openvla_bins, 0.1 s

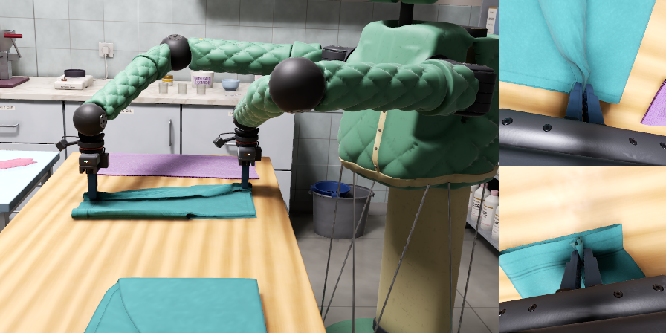R -434 74 1630, -3 96 28, -6 -28 96, 7. L -15 53 1770, -4 96 28, -6 -28 96, 4. Base. Camera 1375, 4 -96 -28

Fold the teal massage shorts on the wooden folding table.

128 128 129 129 128 128 18 128 128 129 128 128 128 44 128 128 128
